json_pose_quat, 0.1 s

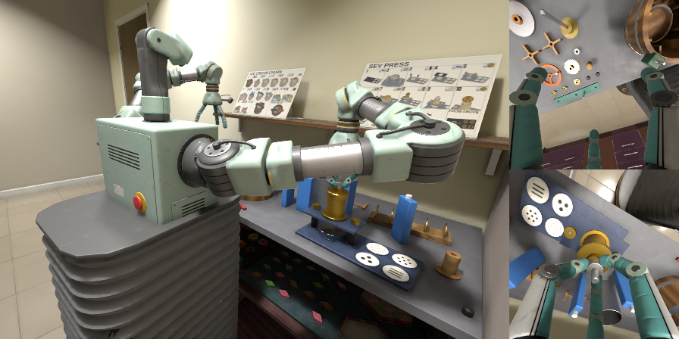R 379 -365 990, 0 0 -100, 17 98 0, 20, tips 0 -18 146, 19 6 147, -11 11 145. L 501 308 1095, 0 0 -100, 0 -100 0, 142, tips 0 82 147, 71 -41 147, -71 -41 147. Base. Camera -304 -549 1213, 77 57 -28, 60 -80 4
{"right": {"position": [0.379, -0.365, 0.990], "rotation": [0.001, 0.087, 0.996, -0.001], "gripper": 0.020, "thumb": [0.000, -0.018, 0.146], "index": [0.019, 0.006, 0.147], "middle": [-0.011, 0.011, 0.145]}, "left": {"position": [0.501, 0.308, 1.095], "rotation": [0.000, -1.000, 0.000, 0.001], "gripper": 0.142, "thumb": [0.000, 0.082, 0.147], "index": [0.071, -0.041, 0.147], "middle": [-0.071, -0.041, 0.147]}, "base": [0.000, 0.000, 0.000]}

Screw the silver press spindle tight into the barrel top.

{"right": {"position": [0.377, -0.365, 0.989], "rotation": [0.002, 0.088, 0.996, 0.000], "gripper": 0.022, "thumb": [0.000, -0.019, 0.146], "index": [0.021, 0.006, 0.147], "middle": [-0.013, 0.012, 0.145]}, "left": {"position": [0.502, 0.308, 1.094]}}
